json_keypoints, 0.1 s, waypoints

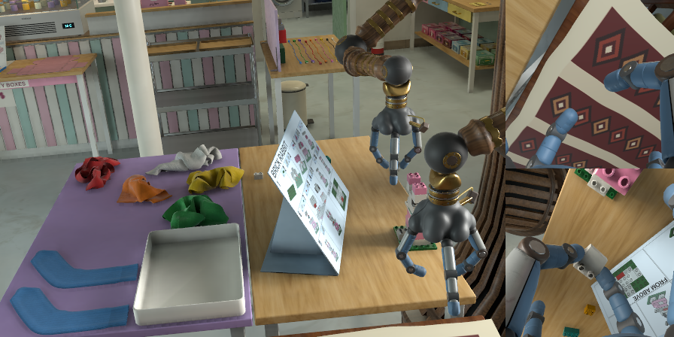R 397 175 181, 0 0 -100, 95 -30 0, 26, tips 0 -22 178, 115 0 177, 0 23 178, -115 0 177. L 452 706 158, 0 0 -100, -99 15 0, 53, tips 0 36 166, 146 0 158, 0 -36 166, -146 0 158. Base. Camera 858 1739 909, -2 -91 -41, -99 6 -8
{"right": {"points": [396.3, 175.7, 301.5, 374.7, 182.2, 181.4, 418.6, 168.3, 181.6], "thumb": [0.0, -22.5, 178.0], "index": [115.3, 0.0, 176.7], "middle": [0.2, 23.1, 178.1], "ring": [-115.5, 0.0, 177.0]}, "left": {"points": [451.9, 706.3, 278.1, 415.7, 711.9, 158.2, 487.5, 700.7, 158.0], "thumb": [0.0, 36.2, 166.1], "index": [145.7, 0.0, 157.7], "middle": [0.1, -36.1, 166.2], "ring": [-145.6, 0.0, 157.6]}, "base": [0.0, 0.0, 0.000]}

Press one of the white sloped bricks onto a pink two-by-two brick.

{"right": {"points": [394.6, 225.7, 327.9, 378.7, 229.5, 208.0, 409.4, 222.1, 207.8], "thumb": [0.0, -11.2, 172.0], "index": [115.4, 0.0, 176.7], "middle": [0.2, 7.9, 169.8], "ring": [-115.1, 0.0, 177.2]}, "left": {"points": [451.6, 705.9, 278.1, 415.5, 711.4, 158.2, 487.1, 700.2, 158.0], "thumb": [0.0, 36.4, 166.1], "index": [145.9, 0.0, 158.1], "middle": [0.1, -36.4, 165.7], "ring": [-146.1, 0.0, 158.3]}, "base": [-0.3, -0.2, 0.000]}
